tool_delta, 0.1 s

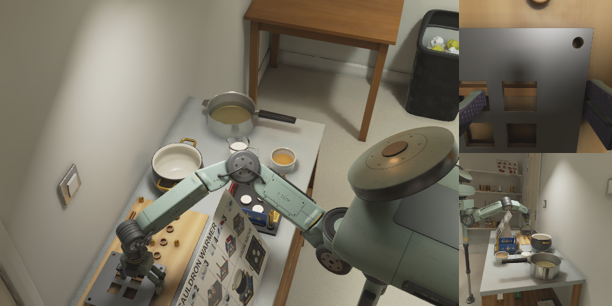R -281 1482 877, -1 100 1, 95 1 -31, 111. Base. Camera 1506, 0 72 69, 100 1 0

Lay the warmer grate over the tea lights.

R500501502499500499479 B500500500
